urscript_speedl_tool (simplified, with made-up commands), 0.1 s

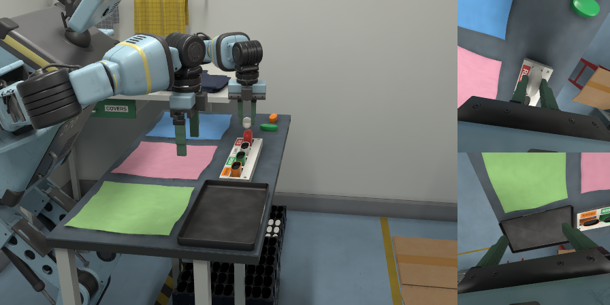R -99 454 1186, 0 100 0, 18 0 98, 110. L 47 553 1610, -1 100 1, 100 1 -6, 25. Base. Camera 642, -1 38 93, 100 2 0

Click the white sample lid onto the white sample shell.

right: speedl(in_tool([0.000, 0.000, 0.000, 0.00, 0.00, 0.00]), a=5)
right: rq_move(0)
left: speedl(in_tool([-0.194, 0.010, 0.001, 0.02, 0.01, 0.25]), a=5)
left: rq_move(209)
set_base([0.000, 0.000, 0.00])
